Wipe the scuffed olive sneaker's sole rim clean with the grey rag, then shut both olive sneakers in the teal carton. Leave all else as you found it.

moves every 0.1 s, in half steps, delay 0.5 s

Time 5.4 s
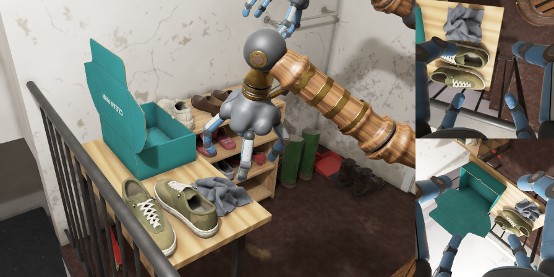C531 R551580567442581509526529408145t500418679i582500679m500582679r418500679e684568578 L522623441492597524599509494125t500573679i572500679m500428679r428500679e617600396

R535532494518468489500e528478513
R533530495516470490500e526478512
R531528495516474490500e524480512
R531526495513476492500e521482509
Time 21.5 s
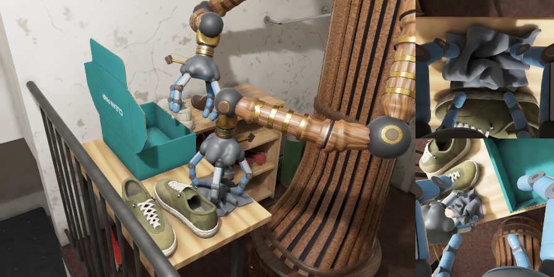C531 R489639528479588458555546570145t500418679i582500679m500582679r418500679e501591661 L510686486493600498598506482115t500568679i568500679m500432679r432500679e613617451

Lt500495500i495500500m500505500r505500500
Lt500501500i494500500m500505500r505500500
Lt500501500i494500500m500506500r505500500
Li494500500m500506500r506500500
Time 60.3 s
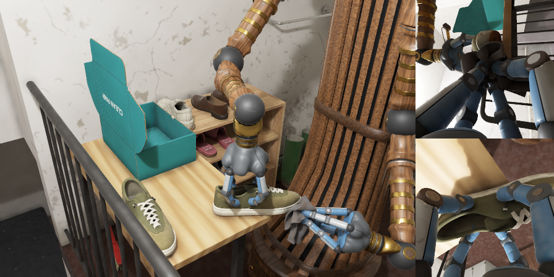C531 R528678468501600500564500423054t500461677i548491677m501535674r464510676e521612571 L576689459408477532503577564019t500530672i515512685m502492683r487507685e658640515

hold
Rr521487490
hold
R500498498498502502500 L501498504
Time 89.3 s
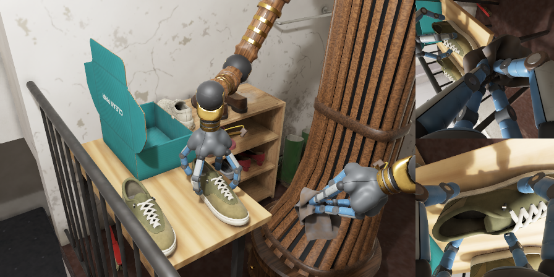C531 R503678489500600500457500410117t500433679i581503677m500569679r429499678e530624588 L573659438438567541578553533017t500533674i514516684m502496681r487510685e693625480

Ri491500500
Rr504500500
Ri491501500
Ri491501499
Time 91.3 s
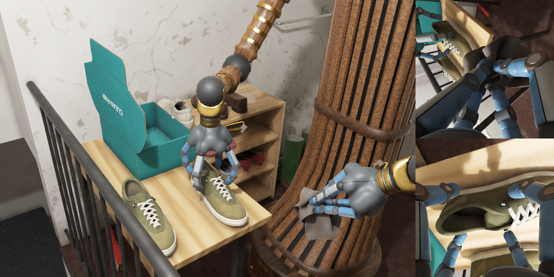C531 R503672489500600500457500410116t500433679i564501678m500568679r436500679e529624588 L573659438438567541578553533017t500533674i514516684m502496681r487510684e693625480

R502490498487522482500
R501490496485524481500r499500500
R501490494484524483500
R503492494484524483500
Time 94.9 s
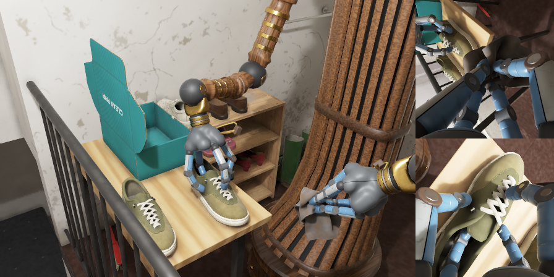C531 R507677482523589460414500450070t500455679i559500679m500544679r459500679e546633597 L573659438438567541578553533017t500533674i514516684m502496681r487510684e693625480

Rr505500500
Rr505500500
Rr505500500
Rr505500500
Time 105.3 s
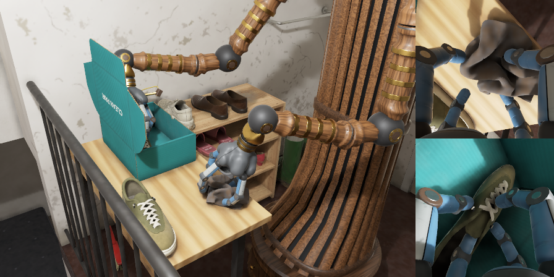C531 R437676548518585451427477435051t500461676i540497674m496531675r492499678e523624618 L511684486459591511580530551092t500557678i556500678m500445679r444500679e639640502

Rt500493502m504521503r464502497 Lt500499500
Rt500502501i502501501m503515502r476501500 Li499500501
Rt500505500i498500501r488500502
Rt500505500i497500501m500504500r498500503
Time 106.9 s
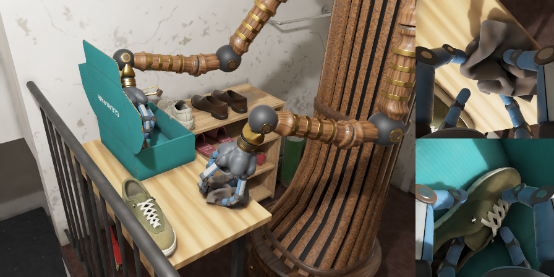C531 R437675548517585451427477435088t500447679i553500679m501555679r447500678e523624618 L511684486459591511580530551089t500555679i554500679m500446679r445500679e639640502

L509446495t500513500i514500500m500486500r487500500
L503450494t500515500i516500500m500483500r484500500e449498563
Re491496507 L496454489498502500500m500488500e432492580
L486464484492510497500e413484587
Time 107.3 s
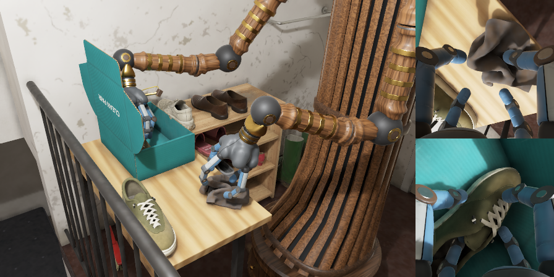C531 R437675548517585451427477435085t500447679i553500679m500552679r447500678e523624618 L512674485459591511580530551088t500555679i554500679m500447679r446500679e638640504

L474470474486518496500e397474577
L461474465481524495500e391468558
L450480460479528495500
L445484455477528494500
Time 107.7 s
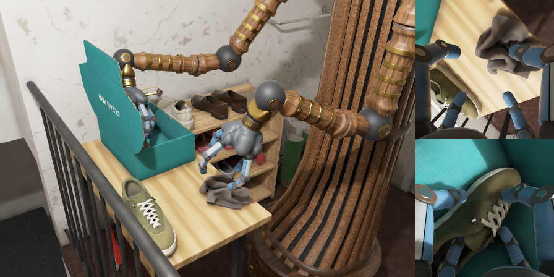C531 R437675548517585451427477435086t500447679i553500679m500553679r447500678e523624618 L513663483459590511581531550120t500570679i570500679m500430679r431500679e630640515

L443484452477528494500
R504492501 L443484452476528496500
R503478505 L443484452476528496500
R503466507 L443486452476530496500e433466485
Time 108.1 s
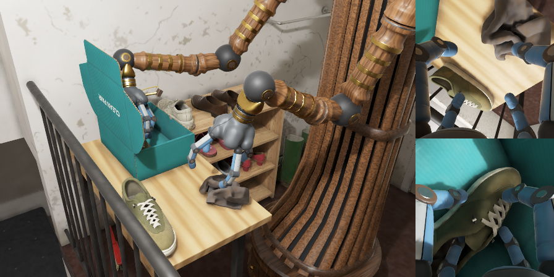C531 R437675548517585451427477435086t500447679i553500679m500553679r447500678e523624619 L506658478463592508588533535124t500572679i572500679m500428679r428500679e614636526

R503460509m500499500 L443486454476530496500e438464484
R503458509 L442488458476528496500e447468479
R503454509 L443494463476528496500e455472477
R501448508r501500500 L440506470481524493500e451466478
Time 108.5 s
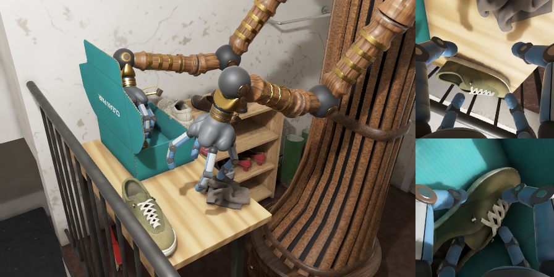C531 R437673548517585451427477435086t500448679i553500679m500553679r447500678e523624619 L492655466468595499595532506124t500572679i572500679m500428679r428500679e592627525

R500434510 L434520479494514487500e429446472
R500428510r503500500 L433532489503504480500
R498432510 L436536496503500478500
R501438508r501500500 L443538501503500480500
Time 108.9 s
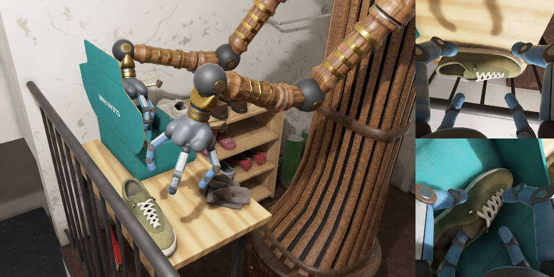C531 R437665550517585451427477436085t500448679i553500679m500552679r446500679e523624620 L479653457471595491594527480124t500572679i572500679m500428679r428500679e580620521

R501456506 L463524502502500488500
R504478503 L488508500
hold
R504498499
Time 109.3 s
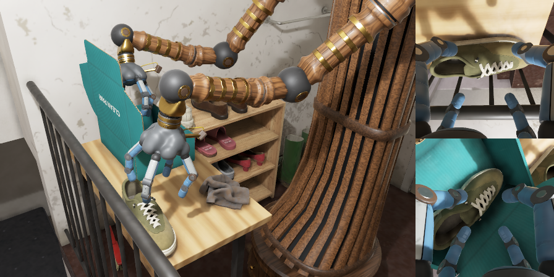C531 R437652552516586451427477436085t500448679i553500679m500552679r448500679e520622621 L466659454482598492595515474124t500572679i572500679m500428679r428500679e568610517

hold
hold
hold
L502498502
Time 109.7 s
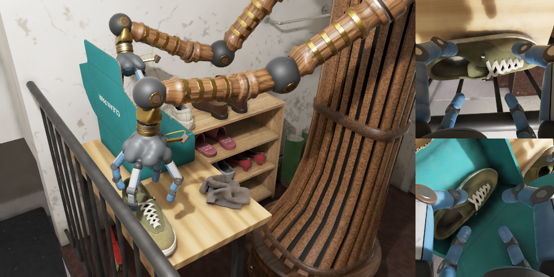C531 R437645553517585451427477435085t500448679i553500679m500552679r448500679e518620621 L460664454490599493596508474124t500572679i572500679m500428679r428500679e558600511

R502498500 L502498502
hold
hold
R516482488t500499500i501500500m500502500r498500500 L501524496502498500500t500499500i499500500m500501500r501500500
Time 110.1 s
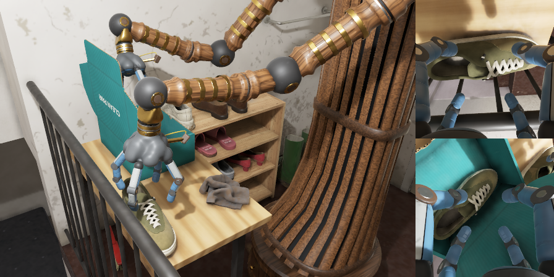C531 R436645553517585451427477435085t500448679i553500679m500552679r448500679e517620621 L459664454490599493596508474124t500572679i572500679m500428679r428500679e558600511

R530466478t500493500i507500500m500507500r493500500 L499546494502496500500t500493500i493500500m500507500r507500500
R537462473t500488500i512500500m500513500r487500500e498498502 L499548492t500488500i488500500m500512500r512500500
R537464473t500487500i513500500m500513500r486500500e494494513 L501538494t500488500i488500500m500512500r512500500
R538468476500500498500r490500500e492494513 L500536498t500488500i488500500m500512500r512500500
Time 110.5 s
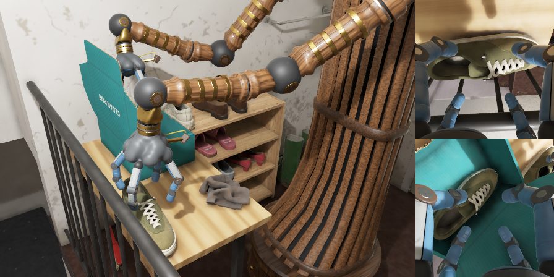C531 R436645553517585451427477435085t500448679i553500679m500552679r448500679e517620621 L459664455490599493596508474124t500572679i572500679m500428679r428500679e558600511

R541476474503502494500i505500500m500505500e490494511 L500534500t500497500i496500500m500504500r504500500
R541484470505504493500e488490510 L500524500t500495499i493500499m500507499r506500499
R538492468508506491500e485490508 Lr504500499
R538496466508506489500e485490506 L502518498
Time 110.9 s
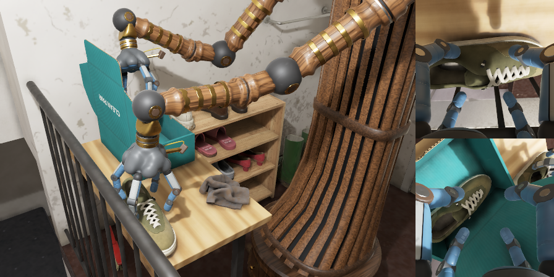C531 R443638548517586451427477435106t500437679i562500679m500562679r438500679e518621622 L458674453490599493597508476104t500561679i563500679m500438679r438500679e558600508

R542498464508506487500e485490506 Li495500499
R544496467508506489500e485488506
R546498469510508489500e485488506
R546496467508508489500e483486503
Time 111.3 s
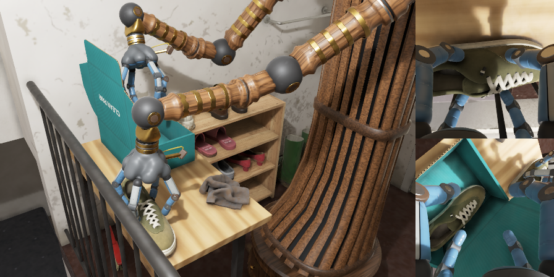C531 R451635542519587454424483437114t500433679i567500679m500567679r433500679e517620624 L458676453491599493597507476097t500558678i558500679m499442679r443500678e557598506

R542498468508506491500e481486503
R526498480e486490500
R509498493500500498500e492494499 L508512503
L524512512
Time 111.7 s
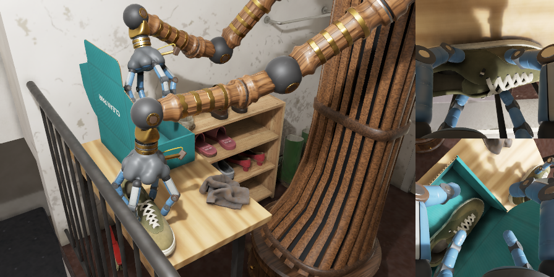C531 R460635535523588459419494441114t500433679i567500679m500567679r433500679e515618626 L458677453491599493597507476094t500557677i557500678m499443678r444500678e557598506

L545510521501498504500
L559508526500496502500i497500500m502506499r506503499
R506496501500500500500 L561508526t500498500i496500500m502507499r507503499e541540535
L559508526502498498500t500497499i495499499m502508498r508504498e536534530
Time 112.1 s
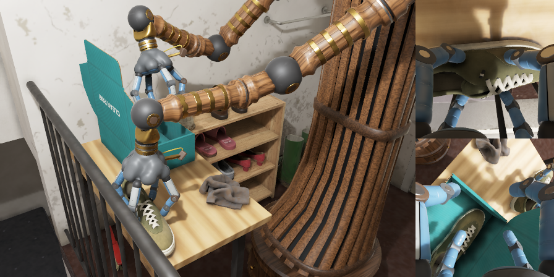C531 R466634531526589462418499443114t500433679i567500679m500567679r433500679e513616626 L458677453491599493597507476093t500556677i556500678m499444678r444499678e557599506

L559508526t500496499i494499498m501509498r509504498
L557508525502496498500t500495499i493498498m501509498r510504498
L557508525t500494499i492498498m501510498r511505498
R502498498 L559508526503496496500t500494499i492498498m501511498r512505498
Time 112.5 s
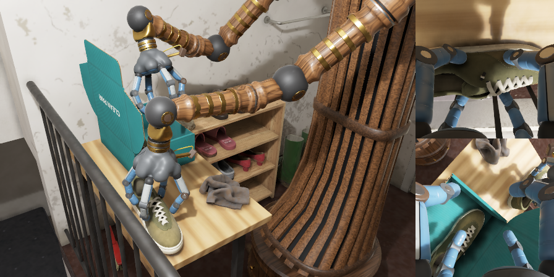C531 R466634531526588461418500443114t500433679i567500679m500567679r433500679e513616626 L467677458489599491597509477092t500555678i554501678m499444678r444497678e567610515

L559508526t500493499i490498498m500512498r513505498
L559508526503496496500t500493498i490499497m501513497r515505497
L555508523t500492498i489499497m501514497r516505497
L536508514t500491498i488499497m501514497r516504496
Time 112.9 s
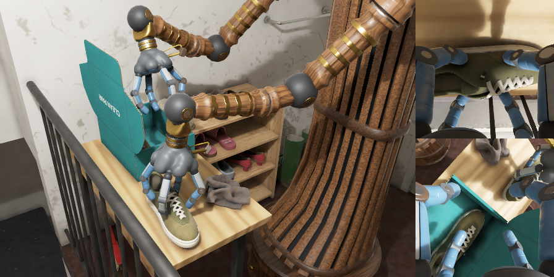C531 R466634531527588461418500443114t500433679i567500679m500567679r433500679e513616626 L477678463488599491597509479090t500554678i553500677m499445678r444498677e575616519

L515506505504498499500i487499496m501515496r517504495
Lt500491497i486500496m500516496r518504495
Lt500490497i486500496m500516496r519504495
Lt500492498i489500497m500512497r514503497
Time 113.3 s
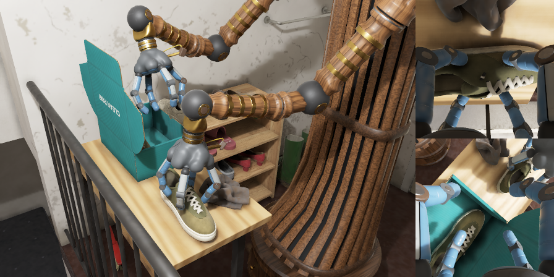C531 R466634531527588461418500443114t500433679i567500679m500567679r433500679e513616626 L489678468489599491598509481086t500553677i551499677m499447677r446499678e588625523

Lt500498499i496500499m500503499r504501499
Lt500501500i501500500m500498500r498500500
Lt500503500i502500500m500497500r497500500
Li503500500m501496500r497500500
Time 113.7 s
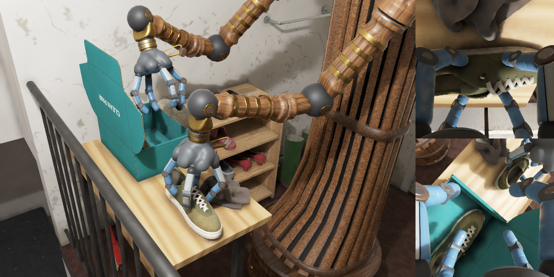C531 R466634531526588461418500443114t500433679i567500679m500567679r433500679e513616626 L490678469489599491598509481082t500551677i550499677m499450677r447499677e589626523

Lt500504500i504500500m501496500r497500500
Lt500507501i509500501m501492501r493501501
Lt500515502i514500502m501487502r485501502
Lt500516502i517501502m501484502r479502502
Li513501501r486501501
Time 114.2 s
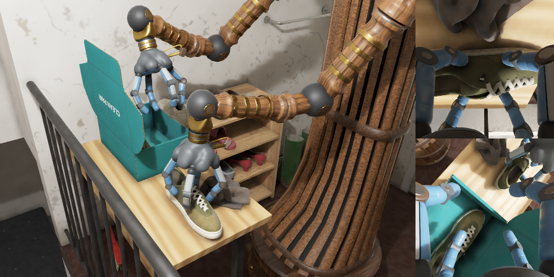C531 R466634531526588461418500443114t500433679i567500679m500567679r433500679e513616626 L491678469490599492598509482085t500553677i551499677m498448677r446498677e589626523

Lm500493500r495501500
Li504500500m500497500r501500500
Lt500501500m500498500
hold
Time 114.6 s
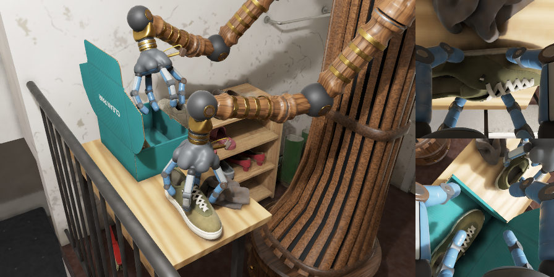C531 R466634531526588461418500443114t500433679i567500679m500567679r433500679e513616626 L491679469490599492598508482111t500567679i564499679m500435679r432499679e589626523

Lr502500500
hold
Lr503501500
hold
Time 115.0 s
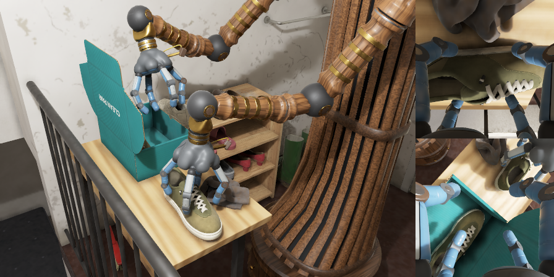C531 R466634531526588461418500443114t500433679i567500679m500567679r433500679e513616626 L491679469490599492598508482123t500572679i572500679m500429679r426500679e589626523

L504496501
L504474501e487490506
L504450501r504501500e480486509
L504438499r501500500
L509440493r499500500
L519444483500500502500
L531448473501500506500
L545452459504500511500
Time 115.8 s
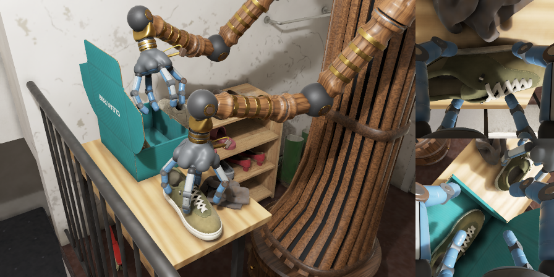C531 R466634531527588461418500443114t500433679i567500679m500567679r433500679e513616626 L491675469490599492598509482125t500572679i572500679m500428679r428500679e588625524

R507500495 L559456449506500515500
R519508469e488490500 L566460440505500517500e528518480
R534518441e475480502 L569462436505500517500e524514479
R540522429e475480494 L569464436505500517500
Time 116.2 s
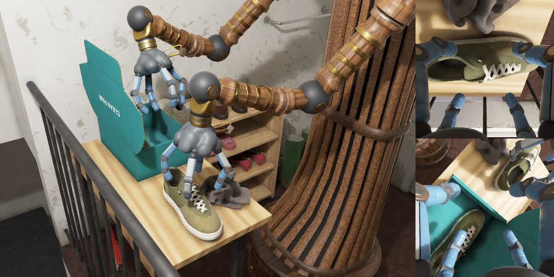C531 R466635531527588461418500443114t500433679i567500679m500567679r433500679e513616626 L493662467488599492598510481125t500572679i572500679m500428679r428500679e588625523

R540524429e487492478 L571464436506500515500
R542524428e497500465 L571462436505500517500
R540522429 L569464438503500517500
R534518443 L557470448504500513500
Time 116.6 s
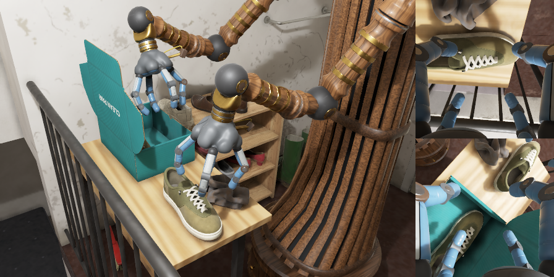C531 R467635528527588461418500443114t500433679i567500679m500567679r433500679e512616626 L503654457478598495596520482125t500572679i572500679m500428679r428500679e593628520

R527514456 L547476459502500511500
R524512461 L540478464503498509500
R522512465 L536478467503498509500e521508459
R517508472 L526484476501500506500e545516445
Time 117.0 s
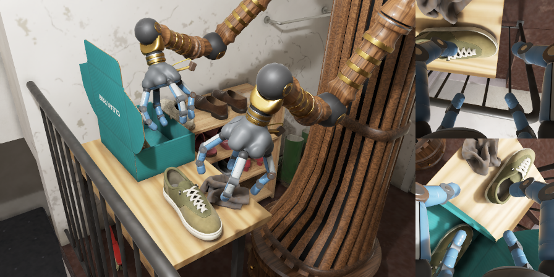C531 R476641510527588462418500443114t500433679i567500679m500567679r433500679e509613620 L519644441464593499592535483125t500572679i572500679m500428679r428500679e599631513

R514506478 L525492482501500504500e546514451
R513504480 L523490485503500507500e536508463
R513506482 L521488485501500506500e529506468
R513506484 L519490483501500506500e525504472
